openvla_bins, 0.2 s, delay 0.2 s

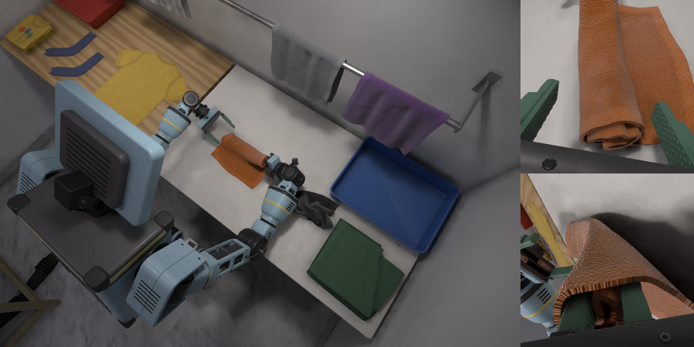R 2 -59 1308, -63 -34 70, 32 70 63, 21. L -160 -180 1347, 70 67 26, -71 69 15, 90. Base. Camera 1267, -5 -35 -94

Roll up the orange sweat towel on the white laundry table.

128 128 128 128 128 128 48 129 132 137 113 120 123 208 128 128 128
